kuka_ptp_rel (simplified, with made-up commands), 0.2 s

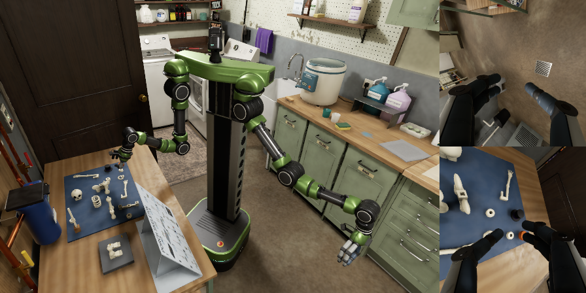R joints 23 -4 132 0 -104 87, 410 -457 147, 6 -73 -69, -50 -62 61, 31, tips 0 -24 146, 12 23 146, -12 23 146. L joints 76 45 54 0 -90 -103, 330 834 107, 60 -17 -78, -65 46 -60, 40, tips 0 29 146, 12 -28 147, -12 -28 147. Torso joints 579. Base. Camera 1127 684 1069, -72 -42 -55, -52 85 2

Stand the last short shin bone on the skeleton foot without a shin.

R: PTP_REL {A1 -5.29, A2 3.88, A3 -3.79, A4 2.07, A5 1.71, A6 11.71}
R: GRIP(31.6)
L: GRIP(40.0)
